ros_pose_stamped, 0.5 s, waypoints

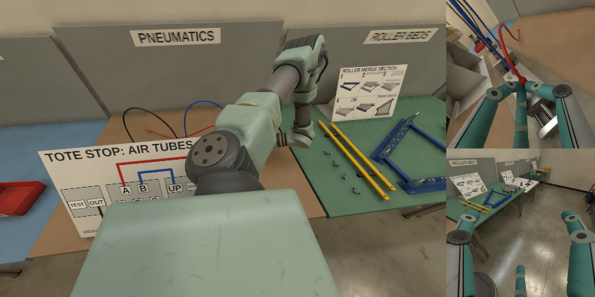R 318 -364 437, 83 43 -35, 28 -87 -41, 142, tips 0 -82 147, 71 41 147, -71 41 147. L 154 517 77, -88 27 -38, 29 96 0, 2, tips 0 17 144, 7 -1 147, -4 0 147. Base. Head 85 49. Camera 31 75 570, 6 65 -75, 100 -9 0
right_pose: {position: {x: 0.3176, y: -0.3636, z: 0.4369}, orientation: {x: -0.820, y: -0.014, z: -0.511, w: 0.256}}
right_gripper: {position: 0.1421}
right_thumb: {thumb_x: 0.0000, thumb_y: -0.0818, thumb_z: 0.1467}
right_index: {index_x: 0.0707, index_y: 0.0407, index_z: 0.1467}
right_middle: {middle_x: -0.0707, middle_y: 0.0407, middle_z: 0.1467}
left_pose: {position: {x: 0.1537, y: 0.5174, z: 0.0774}, orientation: {x: -0.124, y: -0.823, z: -0.082, w: 0.549}}
left_gripper: {position: 0.0023}
left_thumb: {thumb_x: 0.0000, thumb_y: 0.0169, thumb_z: 0.1440}
left_index: {index_x: 0.0067, index_y: -0.0007, index_z: 0.1471}
left_middle: {middle_x: -0.0039, middle_y: -0.0003, middle_z: 0.1468}
base: {forward: 0.0000, left: 0.0000, turn_left: 0.000}
head: {pan: 1.483, tilt: 0.856}

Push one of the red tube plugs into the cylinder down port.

right_pose: {position: {x: 0.3175, y: -0.3623, z: 0.4371}, orientation: {x: -0.820, y: -0.014, z: -0.512, w: 0.255}}
left_pose: {position: {x: 0.1508, y: 0.5201, z: 0.0801}, orientation: {x: -0.125, y: -0.823, z: -0.080, w: 0.548}}
left_gripper: {position: 0.0174}
left_thumb: {thumb_x: 0.0000, thumb_y: 0.0060, thumb_z: 0.1386}
left_index: {index_x: -0.0185, index_y: 0.0110, index_z: 0.1288}
left_middle: {middle_x: 0.0196, middle_y: 0.0114, middle_z: 0.1286}
base: {forward: -0.0002, left: 0.0001, turn_left: 0.000}
